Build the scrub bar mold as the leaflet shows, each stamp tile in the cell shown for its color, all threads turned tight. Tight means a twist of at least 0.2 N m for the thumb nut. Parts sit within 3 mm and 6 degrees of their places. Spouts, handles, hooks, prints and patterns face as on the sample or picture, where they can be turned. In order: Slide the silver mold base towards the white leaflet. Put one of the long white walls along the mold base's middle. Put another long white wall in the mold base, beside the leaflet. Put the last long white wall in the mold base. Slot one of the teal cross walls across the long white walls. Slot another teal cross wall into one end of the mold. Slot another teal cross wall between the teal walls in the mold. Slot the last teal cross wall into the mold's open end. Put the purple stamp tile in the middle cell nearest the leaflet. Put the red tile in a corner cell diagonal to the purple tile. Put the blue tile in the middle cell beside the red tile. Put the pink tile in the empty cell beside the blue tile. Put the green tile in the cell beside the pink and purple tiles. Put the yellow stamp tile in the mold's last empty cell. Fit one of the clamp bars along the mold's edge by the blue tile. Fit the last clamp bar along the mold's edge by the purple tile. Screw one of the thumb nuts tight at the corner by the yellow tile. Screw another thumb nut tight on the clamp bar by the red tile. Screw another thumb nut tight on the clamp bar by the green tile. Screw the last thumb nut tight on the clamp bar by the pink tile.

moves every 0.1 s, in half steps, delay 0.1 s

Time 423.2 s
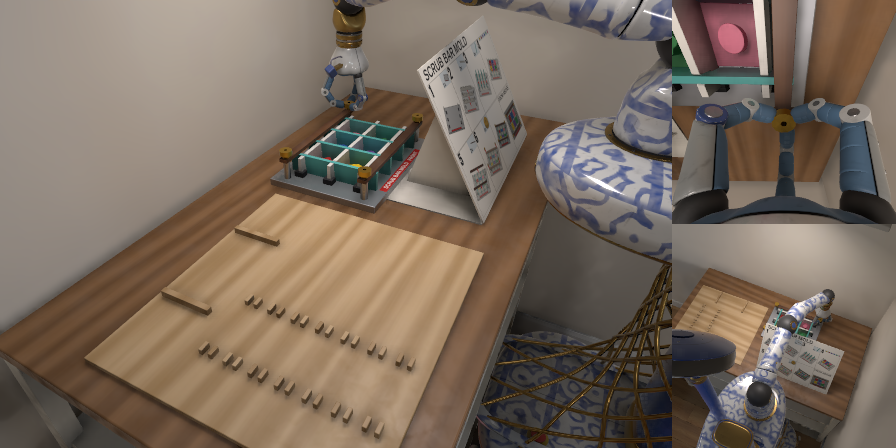C536 R506617528500600500446500584019t500482632i515508632m488511632e557534468

Rt500498500i501501500m499500500
Rm498499499
Rt500497499i501501499m498499499
Rt500495500i504503500m493500500
Rt500497500i504504500m492500500
Ri503503500m492499500
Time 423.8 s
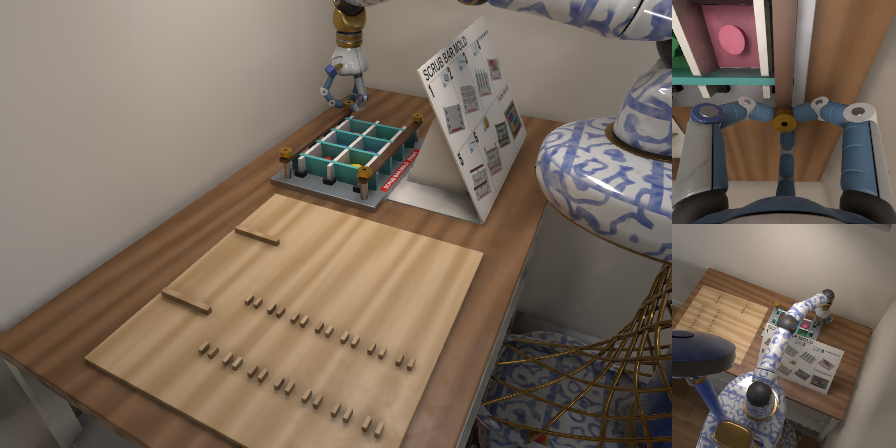C536 R506617528500600500446500584026t500478632i518510632m485513632e557534468

Ri501501500m497499500
Rm500499500
hold
hold
R500482500t500494500i505503500m495503500
R500460498t500490503i510505505m490506505
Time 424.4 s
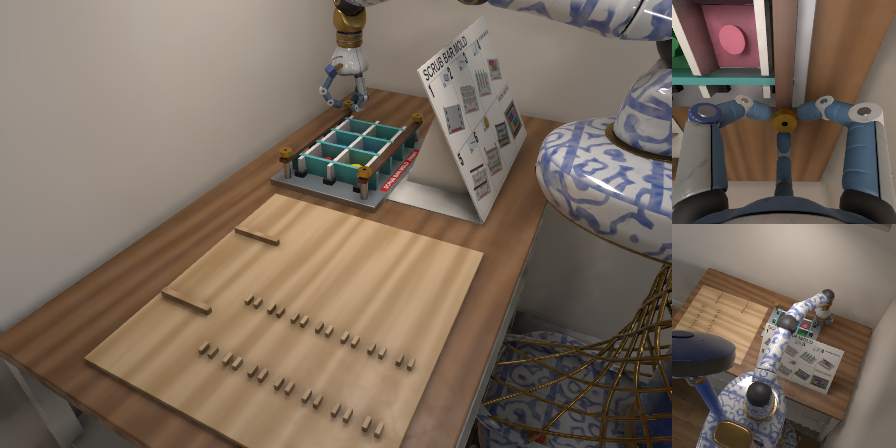C536 R506617528500600500446500584032t500476633i521512632m479512632e557534468

R501438485t500488506i511506507m489506507
R499426467
R496430437
R495442417
R493450409t500499501e498442418
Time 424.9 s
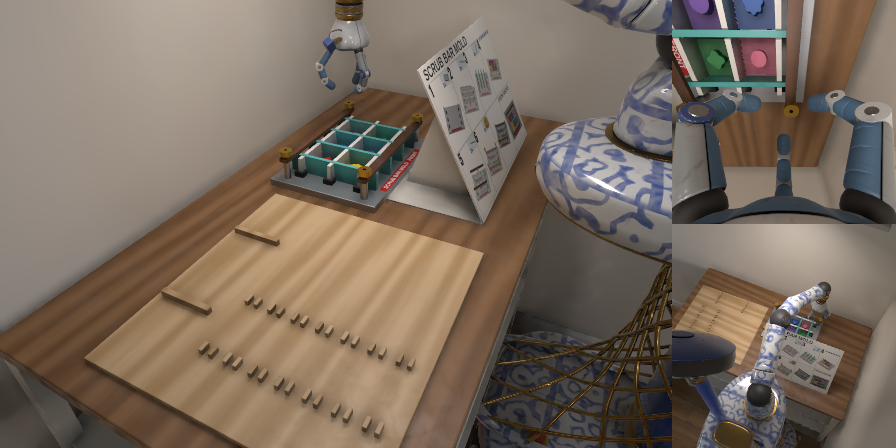C536 R506599518500600501446499584058t500464639i532518639m468518639e557520459

R494454413t500499500e501452424
R495462423t500500499e506462437
R496468437t500499500e508470453
R496478458e507480470
R498486474e504490483
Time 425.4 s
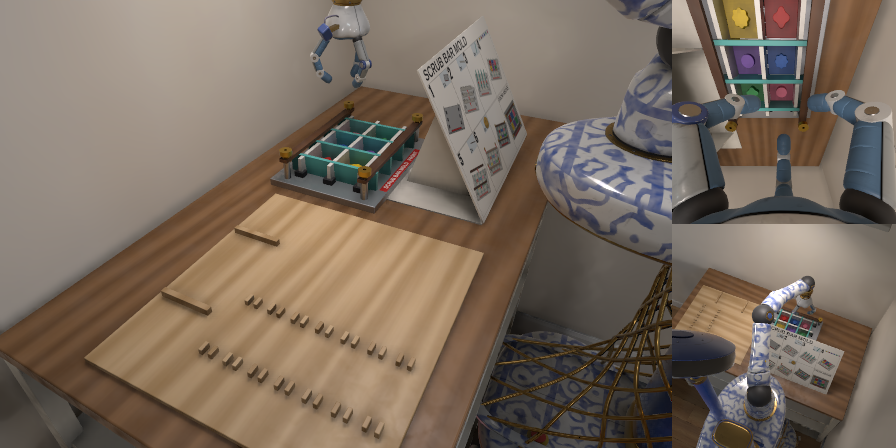C536 R504588498500600501446499584058t500463639i532519639m468518639e558507440

R499494488e502496491
Re500500498
hold
R500500500
hold
